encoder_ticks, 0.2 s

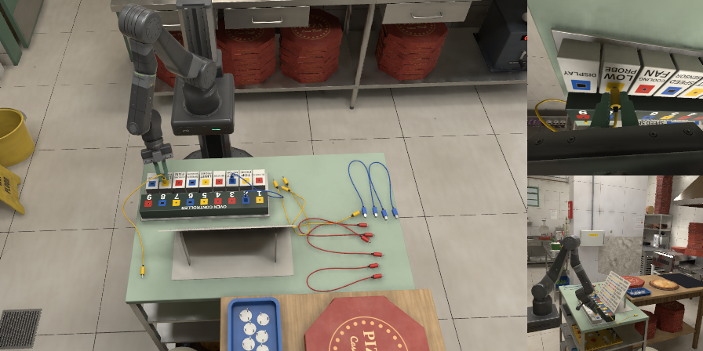R joints 31 38 113 83 25 -123, 439 -132 74, 56 15 -82, -26 96 0, 14. Torso joints 537. Base. Camera 1491 225 1536, -58 1 -81, 3 100 -1
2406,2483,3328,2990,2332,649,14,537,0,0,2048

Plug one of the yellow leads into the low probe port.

2409,2498,3326,3013,2333,620,0,537,0,0,2048
